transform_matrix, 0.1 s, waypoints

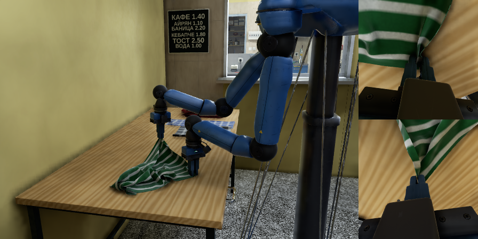R 595 -122 915, 3 0 -100, 71 70 3, 2. L 388 63 814, 1 1 -100, -76 -65 -1, 12. Base. Camera 156 1236 1359, 23 -94 -25, -97 -24 -2
right matrix: -0.700 0.714 0.031 0.595 0.714 0.700 0.005 -0.122 -0.018 0.026 -0.999 0.915; gripper: 0.002
left matrix: 0.647 -0.762 0.011 0.388 -0.762 -0.647 0.005 0.063 0.003 -0.012 -1.000 0.814; gripper: 0.012
base: 0.000 0.000 0.000

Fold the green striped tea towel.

right matrix: -0.699 0.714 0.031 0.596 0.715 0.699 0.005 -0.122 -0.018 0.025 -1.000 0.915; gripper: 0.000
left matrix: 0.645 -0.764 0.002 0.388 -0.764 -0.645 0.000 0.063 0.001 -0.001 -1.000 0.824; gripper: 0.008
